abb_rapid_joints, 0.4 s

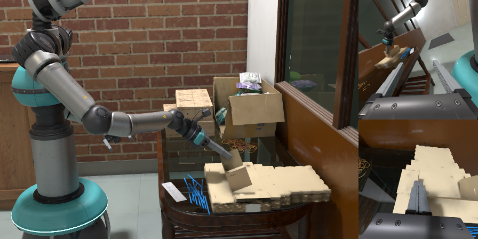R joints 41 25 -52 69 6 -44 -127, 632 -166 590, 80 -3 -60, -4 -100 0, 0. L joints -22 17 11 83 110 -84 43, 238 117 546, 32 -94 -7, -88 -27 -38, 80. Torso joints 26. Camera 394 -1491 1144, 5 95 -30, 100 -6 -2
T_ROB_R: MoveAbsJ [40.9,24.8,-51.9,69.4,5.6,-44.0,-127.2], vmax, fine, tool0;
T_ROB_R: g_MoveTo 0.0;
T_ROB_L: MoveAbsJ [-22.1,16.5,11.0,83.0,109.9,-83.7,43.0], vmax, fine, tool0;
T_ROB_L: g_MoveTo 80.0;
Set_torso [25.8];

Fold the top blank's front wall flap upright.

T_ROB_R: MoveAbsJ [51.9,19.9,-54.6,55.2,26.9,-50.6,-142.7], vmax, fine, tool0;
T_ROB_L: MoveAbsJ [-22.0,16.5,11.0,83.0,109.9,-83.7,43.0], vmax, fine, tool0;
